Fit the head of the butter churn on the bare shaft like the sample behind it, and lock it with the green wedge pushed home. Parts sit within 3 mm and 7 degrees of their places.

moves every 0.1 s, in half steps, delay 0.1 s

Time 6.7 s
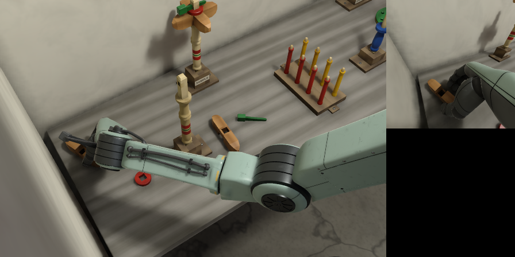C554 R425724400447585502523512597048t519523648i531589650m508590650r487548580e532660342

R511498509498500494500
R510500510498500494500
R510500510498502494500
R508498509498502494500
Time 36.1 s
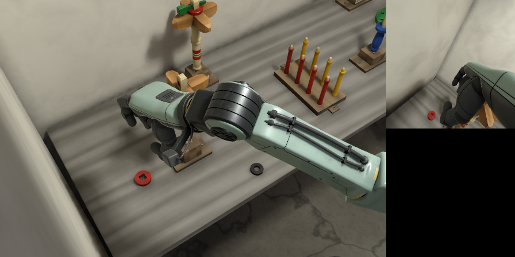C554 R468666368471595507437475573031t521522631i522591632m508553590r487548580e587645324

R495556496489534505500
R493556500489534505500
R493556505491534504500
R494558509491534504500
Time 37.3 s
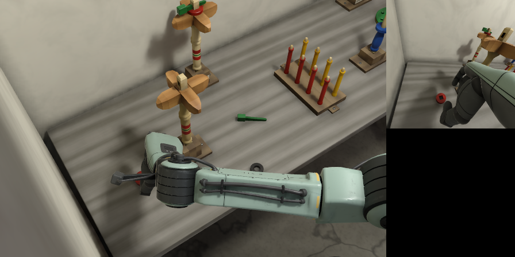C554 R464707374465593509510494599031t521522631i522591632m508553590r487548580e569643326

R497540514497512502500
R497526509498506501500
R499512503
R500502500
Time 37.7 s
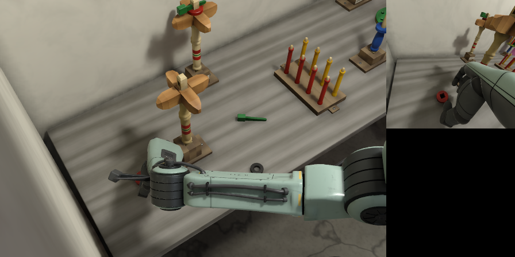C554 R463716378464593509520498598031t521522631i522591632m508553590r487548580e563642327

hold
hold
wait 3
R493510507500498500500
R485524517500496500500
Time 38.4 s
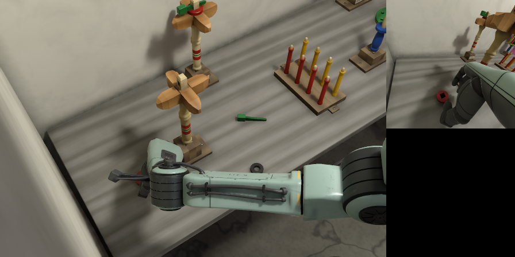C554 R463717378464593509520498598031t521522631i522591632m508553590r487548580e563642327

R481534522500496500500
R480540521500496500500
R485540513
R492534506
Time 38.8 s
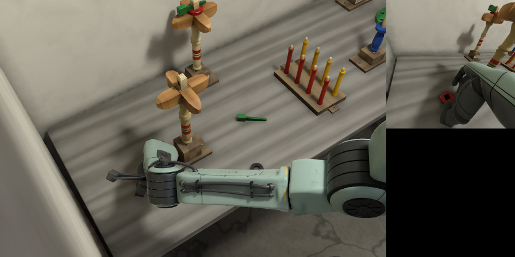C554 R459724382464593508517498598031t521522631i522591632m508553590r487548580e557639330

R497526502
R500522500
R500518500
R500514500
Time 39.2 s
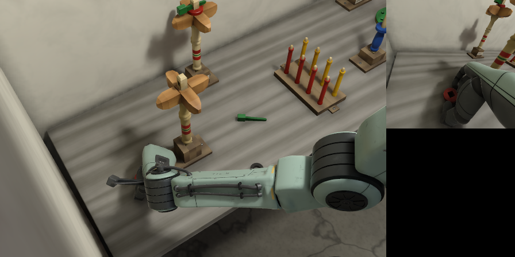C554 R458731383463593508517498599031t521522631i522591632m508553590r487548580e550637331

R500508500
hold
hold
Rt500501499i500498498
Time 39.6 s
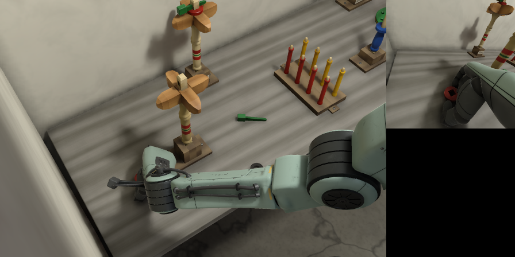C554 R458732383463593508517498599031t522522630i522591632m508553590r487548580e550637332

Rt501505499i501495498
hold
Ri500495500
Rt500503500i500495500
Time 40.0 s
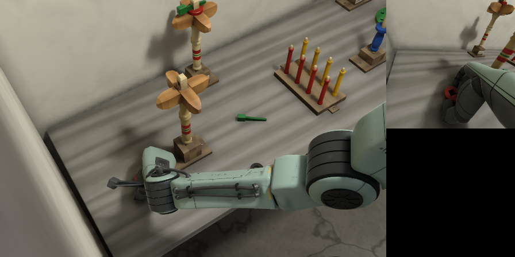C554 R458732383463593508517498599025t523526628i523586630m508553590r487548580e550637332

Rt499504500
Rt499501500i500499500m500500499
Rt499502499i500498499m500499496r500500497
Rr500500496
Rt500504499i501496499m500500496
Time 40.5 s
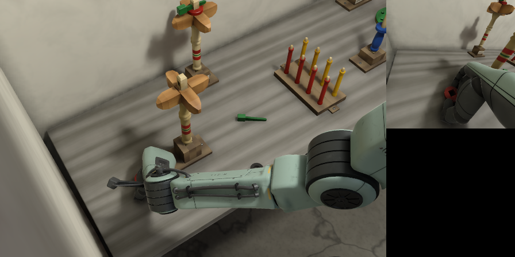C554 R458732383463593508517498599022t523527628i523584630m508552587r487549577e549637332

Rm501500496r500500497
Rm501500496r500500497
Rm500500496r500500497
R503498501m500500496r500501497
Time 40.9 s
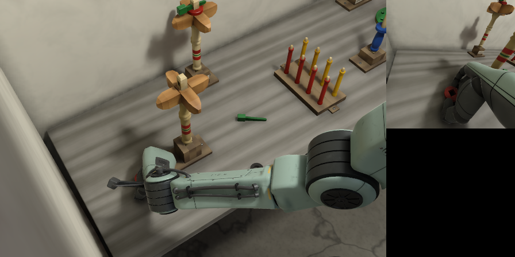C554 R458732383463593508517498599021t523528628i523584630m508552583r487549574e549637332

R502482499
R498462494m500501497r500501497
R495438486
R495420482
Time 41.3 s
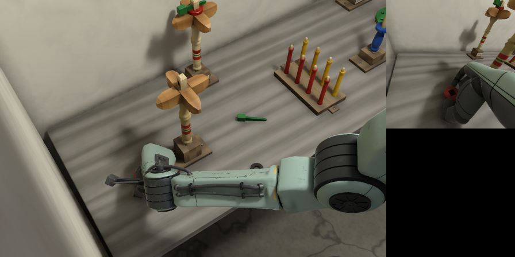C554 R458724381463593508517498598022t523528628i523584630m508553578r487550570e555639330

R496408476
R494404473r500501499
R494402473
R496400473
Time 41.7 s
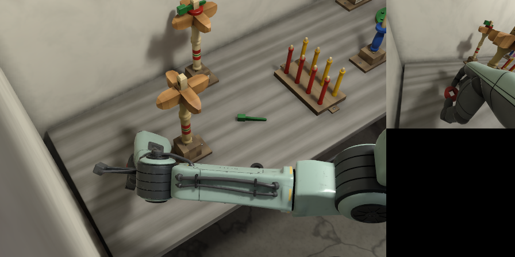C554 R457706377463593508517498598022t523528628i523584630m508553578r487550569e560641328

R500400476500502500500
R504400481
R508400490502500499500
R514398500
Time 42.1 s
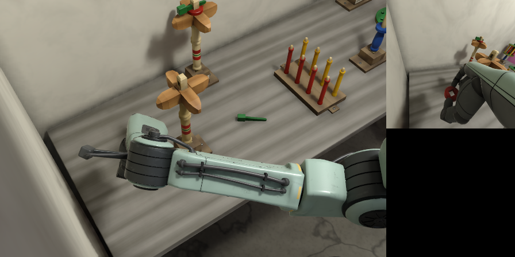C554 R457683372463593509518498598022t523528628i523584630m508553578r487551569e562641326

R523402513
R534408528500502500500
R543418541
R548428552502502499500
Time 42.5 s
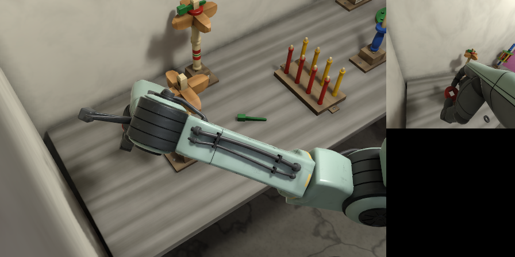C554 R465660377463592509518497598022t523528628i523584630m508553578r487551569e563642327

R553440563
R556450568500502500500
R559464569497504499500
R560478566497506499500
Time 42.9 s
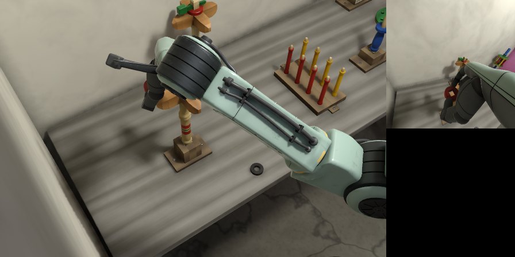C554 R476650390463593510519498598022t523528628i523584630m508553578r487551569e565642330

R550498555498506501500
R538516542500506500500
R523524523
R510524508
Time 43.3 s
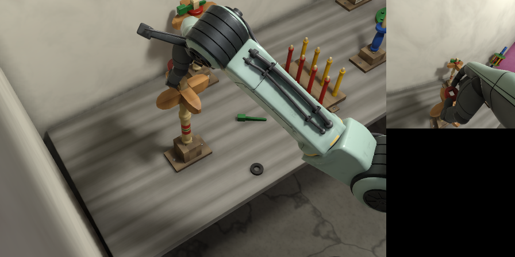C554 R486650401463593509523499597022t523528628i523584630m508553578r487551569e570643333

R504514502500500500500
R501504502
hold
hold
hold
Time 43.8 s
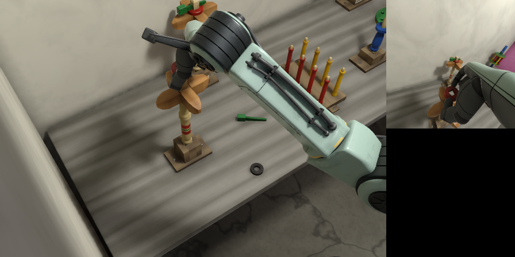C554 R486653401463593509523500597022t523528628i523584630m508553578r487551569e572643332

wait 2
R500510500503502501500
R499518498503504501500
R499520498
R500520500
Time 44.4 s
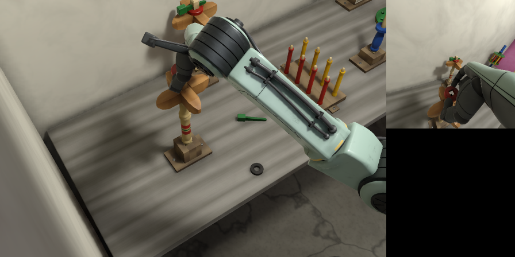C554 R486655401463592511525498597022t523528628i523584630m508553578r487551569e573644331

R500520500
R500522500
R500528500
R500532500
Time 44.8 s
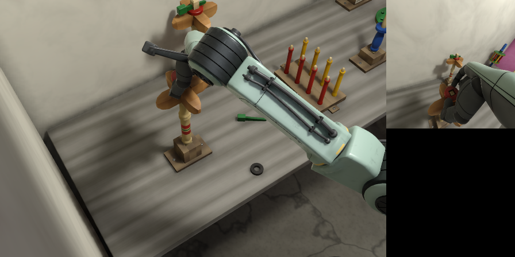C554 R486660401464592511525498597022t523528628i523584630m508553578r487551569e574644330

R500528500
R502520499
R502510499
hold
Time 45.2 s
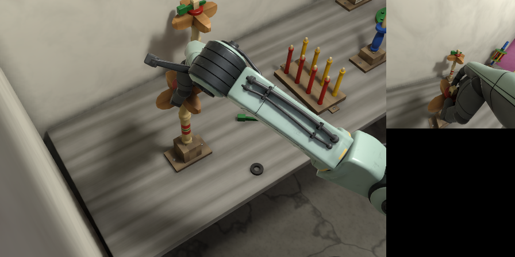C554 R486666401464592511525498597022t523528628i523584630m508553578r487551569e576644330

hold
Rt500501500i500498499
Rt500500501i500499500
Rt500499500i500501500
hold
Rt500499500i500501500
Rt500498500i500501500
Rt500496500i500503500
hold
